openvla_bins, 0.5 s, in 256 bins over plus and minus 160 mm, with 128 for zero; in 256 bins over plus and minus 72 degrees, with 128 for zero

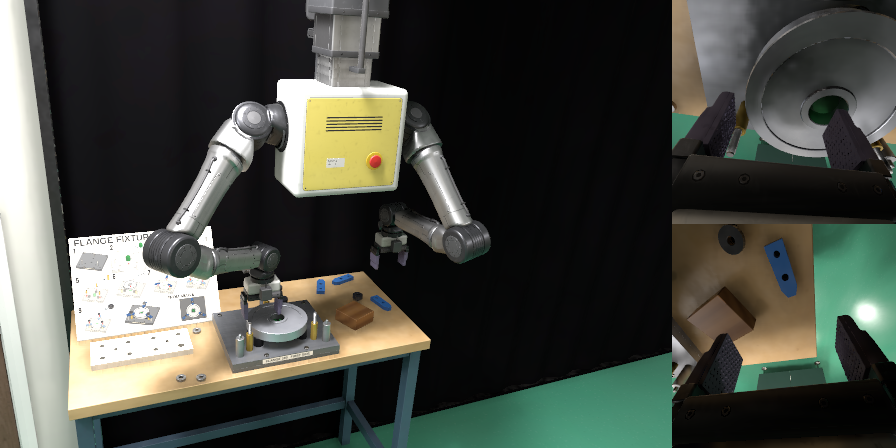R 175 128 1852, -7 93 36, 91 -9 40, 94. L -218 252 1614, -7 93 36, 91 -8 40, 88. Base. Camera 945, 7 -93 -37

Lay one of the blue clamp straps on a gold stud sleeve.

128 128 128 128 128 128 255 157 89 181 128 136 131 119 128 128 128
